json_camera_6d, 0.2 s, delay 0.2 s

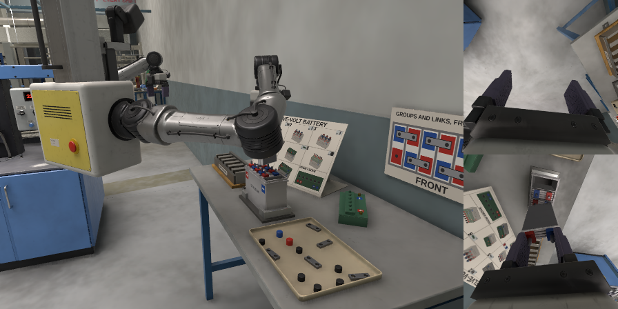R 113 -108 987, 3 96 28, -78 20 -60, 45. L -378 -309 1536, 3 96 27, 84 12 -52, 94. Base. Camera 477, -3 -96 -27
{"right": {"position": [0.113, -0.108, 0.987], "rotation": [0.628, 0.195, -0.753, -0.778, 0.198, -0.597], "gripper": 0.045}, "left": {"position": [-0.378, -0.309, 1.536], "rotation": [0.538, -0.243, 0.807, 0.843, 0.124, -0.524], "gripper": 0.094}, "base": [0.000, 0.000, 0.000]}

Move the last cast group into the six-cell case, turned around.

{"right": {"position": [0.128, -0.097, 0.945], "rotation": [0.418, 0.228, -0.879, -0.908, 0.140, -0.395], "gripper": 0.036}, "left": {"position": [-0.378, -0.308, 1.536], "rotation": [0.538, -0.243, 0.807, 0.843, 0.124, -0.524], "gripper": 0.094}, "base": [0.000, 0.000, 0.000]}
